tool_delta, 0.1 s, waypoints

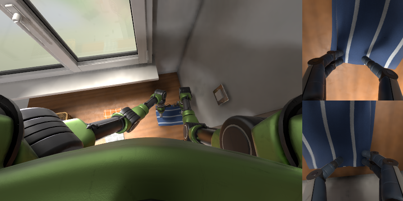R 257 988 300, -1 100 3, -15 -3 99, 44, tips 0 -31 145, 12 30 146, -12 30 147. L 76 989 276, -1 100 2, 16 2 -99, 44, tips 0 31 145, 12 -30 147, -12 -30 147. Base. Head 0 69. Camera 1019, 0 93 36, 100 0 0

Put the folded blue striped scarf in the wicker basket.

R499500508499500500499t500500500i500500500m500500500 L501500509499500500501t500500500i500500500m500500500 B500499500 E497499
